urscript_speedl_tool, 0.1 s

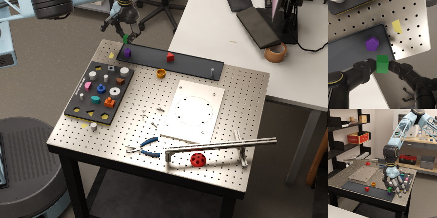R -146 1413 1597, -2 100 2, -79 -3 61, 17, tips 0 -21 176, 30 104 172, 0 19 178, -30 108 170. Base. Camera 2383, 1 76 64, 100 -1 0

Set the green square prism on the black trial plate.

speedl(in_tool([0.213, -0.004, -0.002, -0.02, -0.02, 0.88]), a=5)
rq_move(251)
set_thumb([0.000, 0.000, 0.000])
set_index([0.000, 0.000, 0.000])
set_middle([0.000, 0.000, 0.000])
set_ring([0.000, -0.028, 0.017])
set_base([0.000, 0.000, 0.00])
